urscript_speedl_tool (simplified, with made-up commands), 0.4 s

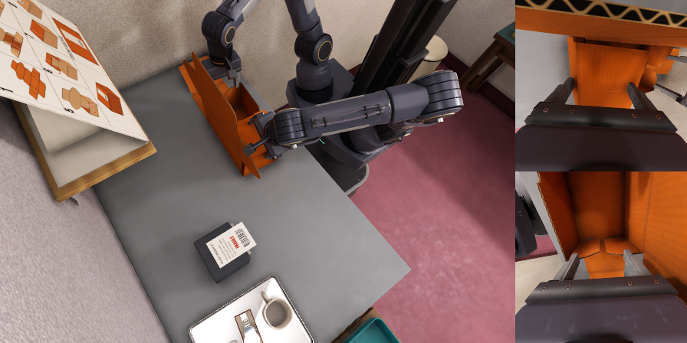R -74 756 669, 0 100 0, -87 0 -49, 84. L 46 745 469, -25 88 40, -46 -47 75, 100. Base. Camera 1685, 5 90 44, 100 -5 0

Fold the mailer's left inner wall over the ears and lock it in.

right: speedl(in_tool([0.000, 0.000, 0.000, 0.00, 0.00, 0.00]), a=5)
right: rq_move(60)
left: speedl(in_tool([0.001, -0.004, 0.005, 0.00, 0.00, 0.00]), a=5)
left: rq_move(59)
set_base([0.000, 0.000, 0.000])
